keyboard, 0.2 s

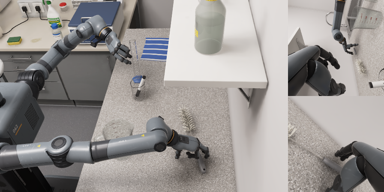R 91 1024 681, 13 99 -6, 99 -13 -4, 96, tips 16 -11 123, 29 103 124, 6 104 125, -13 40 66. L -148 812 1074, 74 66 -10, -11 26 96, 23, tips 17 -20 124, 26 -73 125, 6 -44 75, -13 -41 66. Camera 1059, -7 70 71, 100 10 0

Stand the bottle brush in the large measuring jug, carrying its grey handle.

R> d1 f3 w1
